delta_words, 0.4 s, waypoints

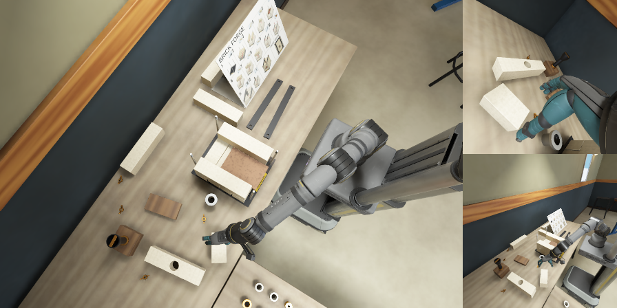R -38 1091 -16, 0 100 -4, -100 0 -9, 81, tips 13 -11 103, 18 89 104, 3 90 105. Base. Camera 1243, 0 96 27, 100 0 0

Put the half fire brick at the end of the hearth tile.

R left 6 down 68 near 30 tipnear 1 cw 4t500500500i500500501m500500500 B500500500
